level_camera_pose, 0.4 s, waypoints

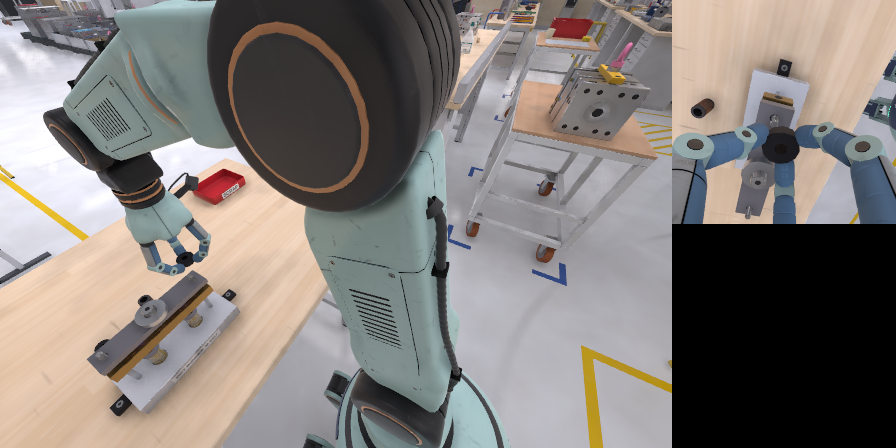R -288 394 307, 0 100 0, 71 0 -71, 25, tips 0 -23 146, 16 10 145, -17 10 146. Base. Head -66 45. Camera 1467, 0 70 71, 100 0 0
R428599327500600500571500429025t500500500i500500500m500500500 B500500500 E500500

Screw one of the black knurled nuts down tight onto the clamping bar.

R425599326499600500575500434010t500508496i490494495m509493495
